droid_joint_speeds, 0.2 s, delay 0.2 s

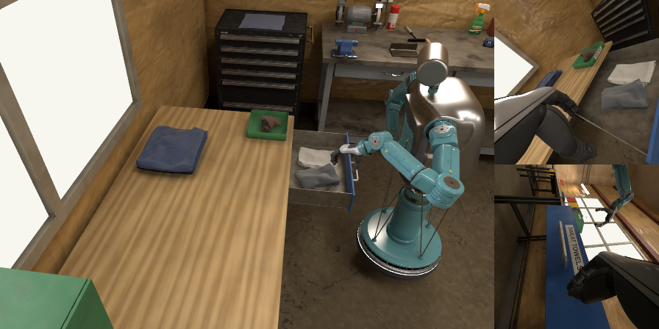R joints 19 50 -86 123 -84 -58 65, 349 -112 731, 85 -2 -53, 36 76 54, 0, tips 14 45 123, 22 51 125, 4 50 124. L joints 79 82 -55 132 80 -63 24, 456 280 963, 5 -3 -100, -89 46 -6, 68, tips 15 -5 124, 21 -89 126, 5 -88 125. Torso joints 212. Base. Camera 697 1545 1979, 11 -76 -64, -99 -14 1

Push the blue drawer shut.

[0.00, 0.00, 0.00, 0.00, 0.00, 0.00, 0.00, 1.00, 0.000, 0.000, 0.000, 0.000, 0.000, 0.000, 0.000, 0.000, 0.000, 0.00, 0.00, 0.00, 0.00, 0.00, 0.00, 0.00, 0.30, 0.000, 0.000, 0.000, 0.000, 0.000, 0.000, 0.000, 0.000, 0.000, 0.000, 0.000, 0.000, 0.00]
